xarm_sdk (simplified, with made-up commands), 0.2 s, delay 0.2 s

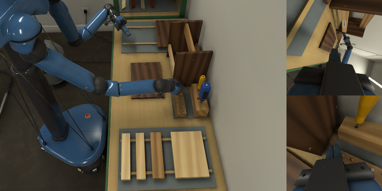R 774 -82 74, 62 45 -64, 58 -81 0, 6. L 460 319 144, 58 -74 -34, 21 -27 94, 0. Base. Camera 526 -1026 1278, 1 59 -80, 100 -2 0
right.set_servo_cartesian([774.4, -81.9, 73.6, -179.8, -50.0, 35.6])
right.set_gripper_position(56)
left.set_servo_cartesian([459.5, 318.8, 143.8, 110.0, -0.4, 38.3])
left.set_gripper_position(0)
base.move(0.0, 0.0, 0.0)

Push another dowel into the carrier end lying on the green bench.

right.set_servo_cartesian([735.8, -87.3, 103.4, -179.1, -52.9, 34.8])
right.set_gripper_position(2)
left.set_servo_cartesian([459.3, 318.8, 143.9, 110.0, -0.4, 38.3])
base.move(-0.1, 0.0, 0.0)
